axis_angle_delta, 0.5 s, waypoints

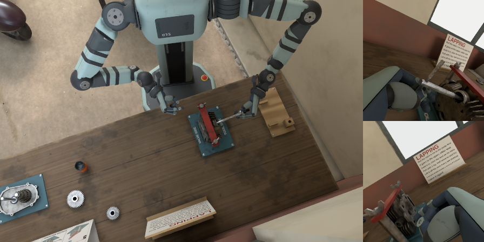R 378 -15 101, 28 94 -17, 96 -29 -1, 0, tips 17 37 67, 15 40 104, 5 37 62, -8 34 55. L 444 208 106, 19 -94 -30, -97 -22 8, 0, tips 12 -52 97, 18 -36 102, 4 -26 95, -9 -37 46. Base. Camera 834 -45 1335, -31 2 -95, 13 99 -2

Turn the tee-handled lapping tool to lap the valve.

right position: 0.0 0.1 0.0; thumb: 0.0 0.0 0.0; index: 0.0 -0.1 0.0; middle: 0.0 0.0 0.0; ring: 0.0 0.0 0.0
left position: 0.0 0.5 0.7; rotation: -0.13 -0.40 0.91 1.2; thumb: 0.7 -2.0 -1.5; index: -0.4 1.3 -0.8; middle: 0.0 0.2 -0.2; ring: 0.0 0.0 0.0
base: 0.0 0.0 0.0
